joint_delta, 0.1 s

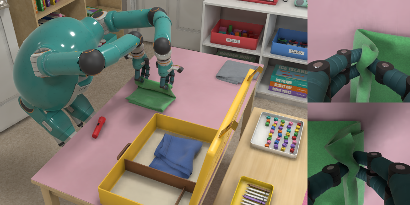R joints 139 50 -86 113 106 -66 6, 427 50 90, 3 27 -96, 6 96 27, 2, tips 0 -19 143, 12 0 145, -12 0 146. L joints 136 36 -86 75 -80 102 -26, 557 36 91, 1 28 -96, -6 -96 -28, 0, tips 0 17 143, 12 1 145, -12 -1 145. Torso joints 294. Base. Camera 1080 -1262 978, -34 74 -58, 91 41 -1

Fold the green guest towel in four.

R475547503544482529496498t500530485i500478486m500474483 L508452478465493507508499t500471484i500522486m500523485
